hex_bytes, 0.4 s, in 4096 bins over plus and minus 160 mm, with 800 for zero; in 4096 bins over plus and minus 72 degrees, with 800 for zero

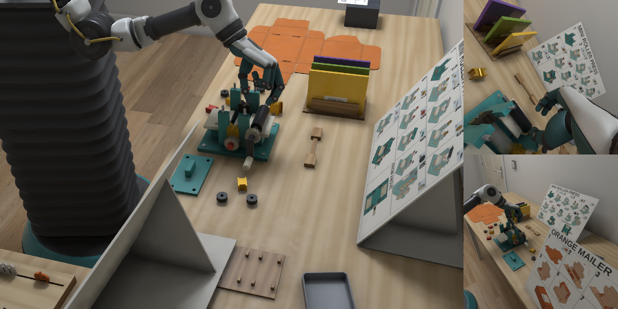R 53 591 974, -5 94 -35, 99 0 -13, 30, tips 16 26 124, 24 71 125, 6 71 125, -10 40 65, -21 39 59. Base. Camera 720, -1 61 79, 100 1 0

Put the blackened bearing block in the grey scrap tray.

8A07576676CF7A3529C027FA7ED80D7FC7F580D8007F58048017FB80F7FE80380D800800800
